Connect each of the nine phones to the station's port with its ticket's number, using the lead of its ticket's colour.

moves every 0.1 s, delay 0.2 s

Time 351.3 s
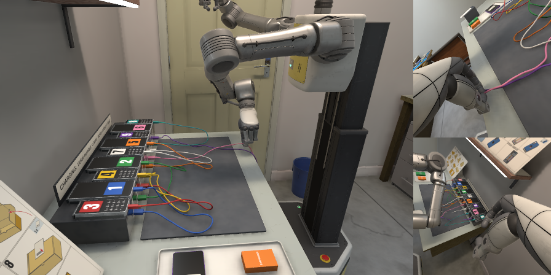C525 R506493571513598488429500430012t516531622i518571624m507547580r489544571e538498658 L539616483501600496489504599000t519456622i520443624m507452574r489457565e511523448

L500492499501501500500t503474487m500500497
L499480497502501501500t503474487m500500497r500499498
L499470495503503501500t503474487i505523484m500499498
L498465492503505500500t503474487r500498499
L496464488502508500500t503474487m500499499
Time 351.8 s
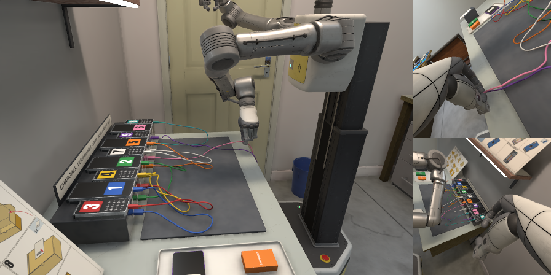C525 R506493571513598488429500430012t516531622i518571624m507547580r489544571e538498658 L538612483500600497489503599000t519456622i520443624m507452569r489455561e511520447

L495465484501511500500t503474487
L494468480500515500500t503474487
L492472476500518500500t503474487
L490479472500522500500t503474487
L490486471500524500500t503474487e524470469
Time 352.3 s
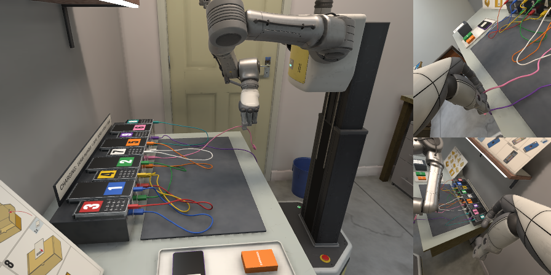C525 R506493571513598488429500430012t516531622i518571624m507547580r489544571e538498658 L536594477500600501507499600000t519456622i520443624m507451568r489453560e516501436

L490493471499525501500t503474487e525476468
L489497471499526501500t503474487e529482465
L489500471499526501500t503474487
L489501472500526500500t503474487
L489502472500526500500t503474487
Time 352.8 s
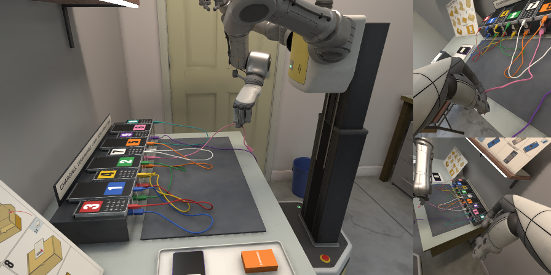C525 R506493571513598488429500430012t516531622i518571624m507547580r489544571e538498657 L530588462500600501550499587000t519456622i520443624m507451568r489453560e529487418

L489502471500526501500t503474487
L489501472500525501500t503474487
L489501472500525501500t503474487e567505457
L489501473500524501500t503474487e569513460
L491501475500521501500t503474487e559513471
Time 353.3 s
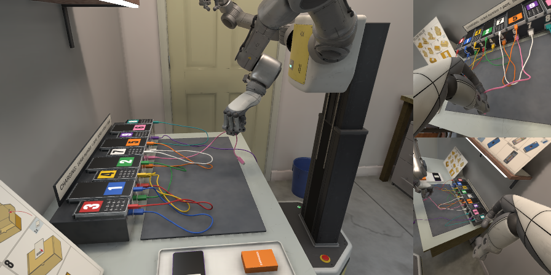C525 R506493571513598488429500430012t516531622i518571624m507547580r489544571e538498657 L524589447501600500584499554000t519456622i520443624m507451568r489453560e555481396

L494500483501515501500t503474487e539508484
L498500493t503474487e517504494
Lt503474487
L500499501t503474487
Lt503474487
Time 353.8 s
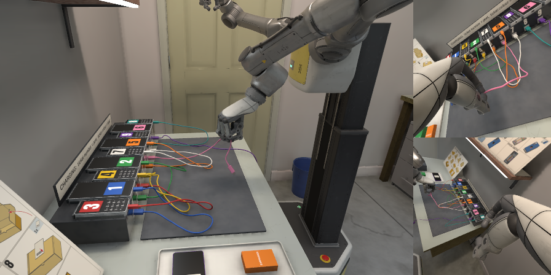C525 R506493570513598488429500430012t516531622i518571624m507547580r489544571e538498657 L520589437500600501597500525000t519456622i520443624m507451567r489453560e580486383

L501499500t503474487
Lt503474487
Lt503474487
Lt503474487
L500501500499503500500t503474487
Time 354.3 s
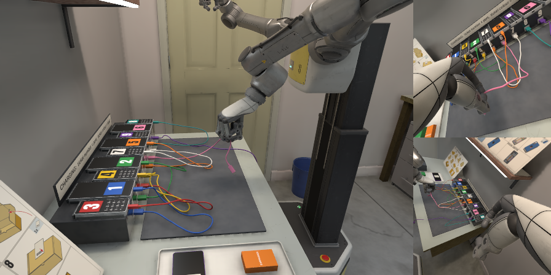C525 R506493571513598488429500430012t516531622i518571624m507547580r489544571e538498657 L519589437500600501597500525000t519456622i520443624m507451567r489453560e581486383

L499510500499511500500t503474487
L499519500500519500500t503474487e501510497
L498525502500522500500t503474487e497512496
L498527505500521501500t503474487e489514499
L498526511500515501500t503474487e480516502
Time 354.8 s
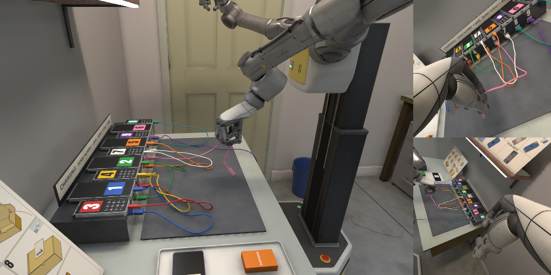C525 R506493571513598488429500430012t516531622i518571624m507547580r489544571e538498657 L519594437501600500599499511000t519456622i520443624m507451567r489453560e581488382

L498524516500509501500t503474487e473517505
L498523519501505501500t503474487e469517507
L499522519t503474487e471520507
L500522518500501502500t503474487e477526504
L501522518500501503500t503474487e482532503
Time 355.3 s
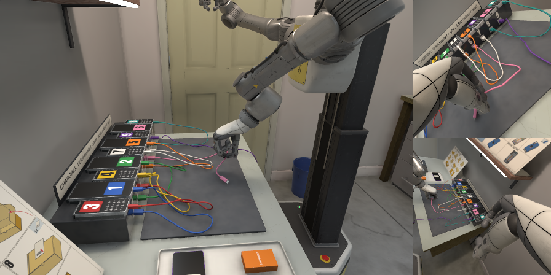C525 R506493571513598488429500430012t516531622i518571624m507547580r489544571e538498657 L517608443500600500599500486000t519456622i520443624m507451567r489453560e571496384

L501520516501500503500t503474487e488531501
L501516512501500503500t503474487e494528500
L501508506500500502500t503474487e496516501
Lt503474487e498506501
Lt503474487
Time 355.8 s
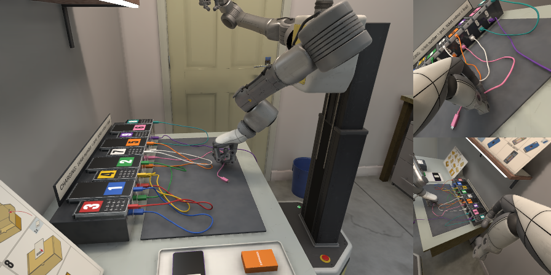C525 R506493571513598488429500430012t516531622i518571624m507547580r489544571e538498657 L516619451496600501599504485000t519456622i520443624m507451567r489453560e563510385

Lt503474487
Lt503474487
Lt503474487
L501499501t503474487
Lt503474487
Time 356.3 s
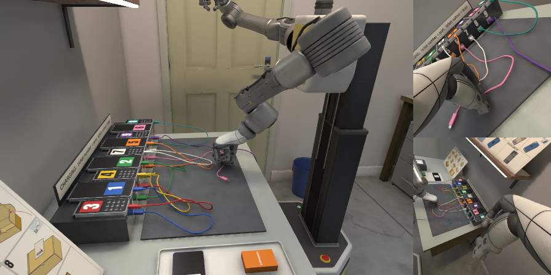C525 R506493571513598488429500430012t516531622i518571624m507547580r489544571e538498657 L516619452495600501599505485000t519456622i520443624m507451567r489453560e563512385

Lt503474487
Lt503474487
Lt503474487
Lt503474487
L501500501t502478490i504520487m500501501r500501501
L501501501t500493496i501506495m500499504r500502505
L501501500t499508499i499491499m500501509r500503508
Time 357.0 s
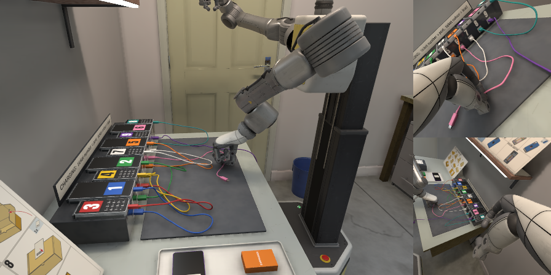C525 R506493571513598488429500430012t516531622i518571624m507547580r489544571e538498657 L516619452495600501599505485000t519456622i520443624m507451568r489453560e563512385

Lt498513500i498486500m500501510r500500507
Lt498514501i498485501r500501506
Lt499508501i499492501m500501504
Lt500502500i500499500
L501498500
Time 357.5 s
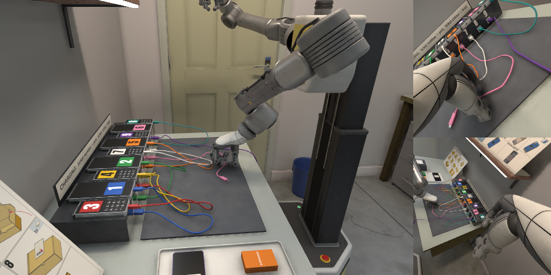C525 R506493571513598488429500430012t516531622i518571624m507547580r489544571e538498657 L516620452495600501599505485013t516469622i518428624m507453579r489456570e562512385

L501494501
L501490501
L501485500
L501480500
L501477501
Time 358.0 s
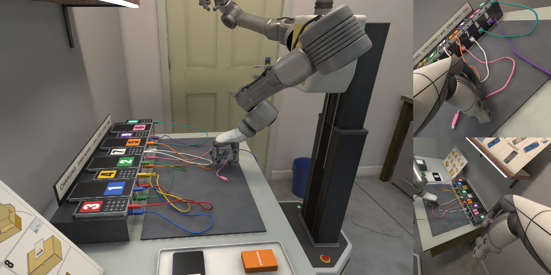C525 R506493571513598488429500430012t516531622i518571624m507547580r489544571e538498657 L516617452495600501599505485012t516470622i518429623m507453580r489456571e563511384

L501477501
L501482500
L501491500
hold
hold
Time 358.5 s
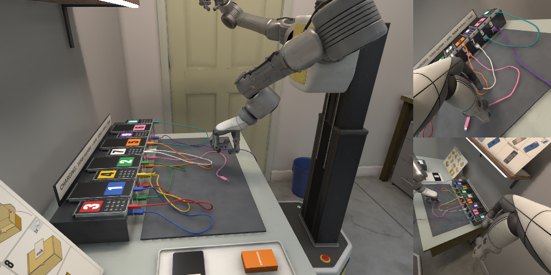C525 R506493571513598488429500430012t516531622i518571624m507547580r489544571e538498657 L516607452495600500599505485012t516470622i518429623m507453580r489456571e568503383

L500495498500485500500
L499490497500470500500
L500488497500464500500
L499488497500463499500
L499488497499463499500e467509516
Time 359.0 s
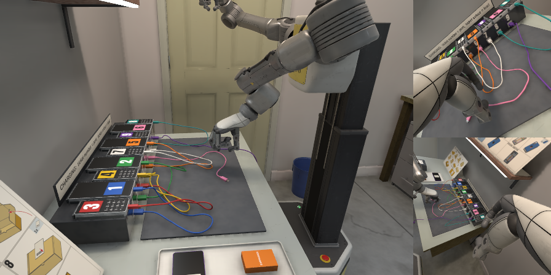C525 R506493571513598488429500430012t516531622i518571624m507547580r489544571e538498657 L516604451496600500599504513012t516470622i518429623m507453580r489456571e565505384

L499488496499463499500e467510519
L499488496499463500500e470510518
L499488496499463500500e472511519
L499489496499463499500e476511517
L500489496500463499500e481508514
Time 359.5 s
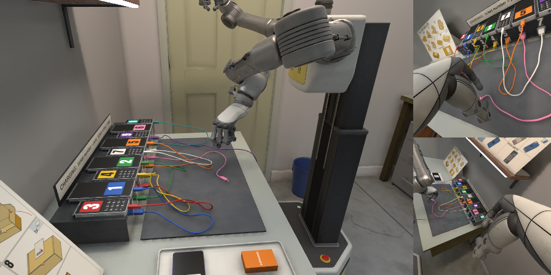C525 R506493571513598488429500430012t516531622i518571624m507547580r489544571e538498657 L515598448497600498569503572012t516470622i518429623m507453580r489456571e551510391

L499489496500463500500e481497515
L498490495500463500500e480486519
L498492493500463499500e483480518
L498494492500463499500e487481515
L497497491500464500500e493492508
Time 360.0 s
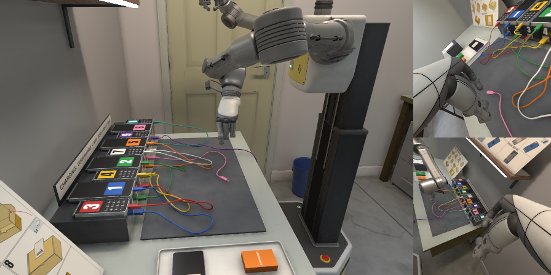C525 R506493571513598488429500430012t516531622i518571624m507547580r489544571e538498657 L514593446499600498509502600012t516470622i518429623m507453580r489456571e541510399

L497500490500464500500e497504503
L498503491500463500500
L498506492500464500500
L499509493501464500500
L499509494501464500500
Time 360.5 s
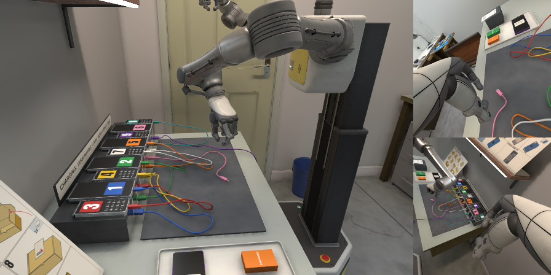C525 R506493571513598488429500430012t516531622i518571624m507547580r489544571e538498657 L512593441501600498444502583012t516470622i518429623m507453580r489456571e538507402

L499509495500464501500
L500509495500464501500
L500510495501464501500
L500510496501465501500
L500511496500464501500
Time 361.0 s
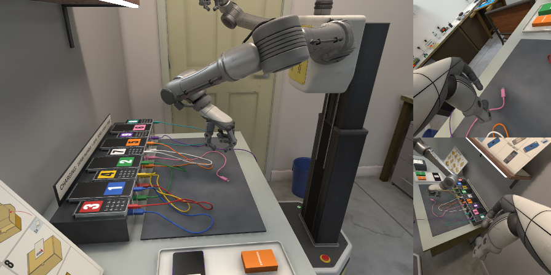C525 R506493571513598488429500430012t516531622i518571624m507547580r489544571e538498657 L511599438501600499404502529012t516470622i518429623m507453580r489456571e541514398

L500511496500464501500
L500510496501464501500
L500510495501464501500
L500511496500464501500
L500510496500467501500
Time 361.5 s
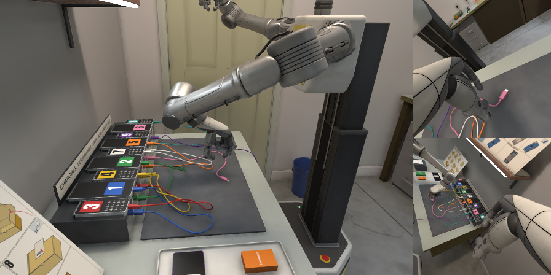C525 R506493571513598488429500430012t516531622i518571624m507547580r489544571e538498657 L510605436501600500407501463012t516470622i518429623m507453580r489456571e549519392

L500506498501480501500
L501501499501493501500
hold
hold
hold
